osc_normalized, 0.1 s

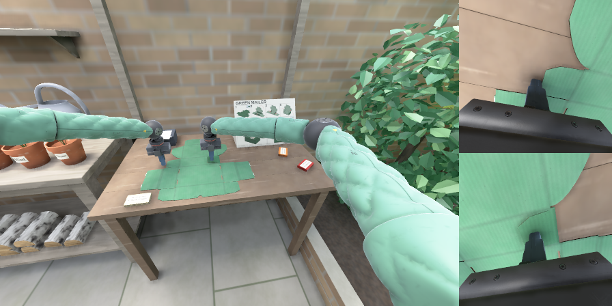R 907 -22 822, 0 0 -100, 0 -100 0, 0. L 904 249 819, 1 0 -100, 0 -100 0, 0. Base. Head -9 34. Camera 151 -11 1380, 81 -12 -57, -15 -99 0

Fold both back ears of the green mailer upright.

[0.000, 0.000, 0.000, 0.000, 0.000, 0.000, 1.00, 0.001, -0.028, -0.005, 0.000, 0.000, 0.000, 1.00, 0.000, 0.000, 0.000, 0.000, 0.000]
